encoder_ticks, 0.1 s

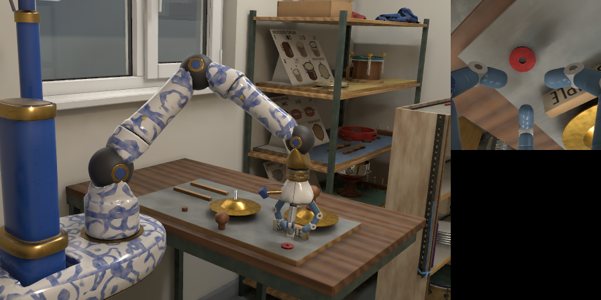R joints 13 41 -48 100 36 56 -97, 384 -347 916, 0 0 -100, 92 39 0, 44, tips 0 -30 132, 26 15 132, -26 15 132. Torso joints 523. Base. Camera -712 -1019 1433, 75 62 -23, 65 -76 3
2193,2511,1504,3180,2453,2687,944,44,0,-30,132,26,15,132,-26,15,132,523,0,0,2048

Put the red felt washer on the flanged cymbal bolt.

2201,2514,1521,3224,2467,2641,920,44,0,-30,133,26,15,132,-26,15,132,523,0,0,2048
